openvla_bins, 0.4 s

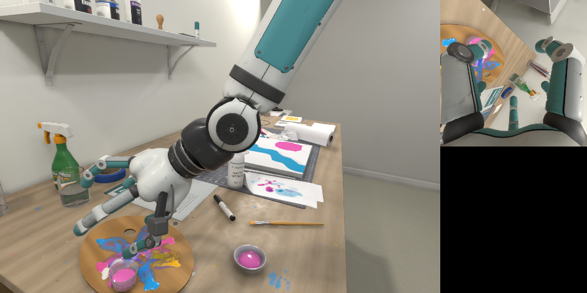R -172 110 395, -77 57 30, -44 -80 41, 121, tips 0 -69 147, 65 -21 147, 40 55 146, -40 55 147, -65 -21 147. Camera 407, 4 -94 -33

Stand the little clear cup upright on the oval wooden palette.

132 120 124 126 130 123 197 128 128 128 128 128 128 128 128 128 128 128 128 128 128 128
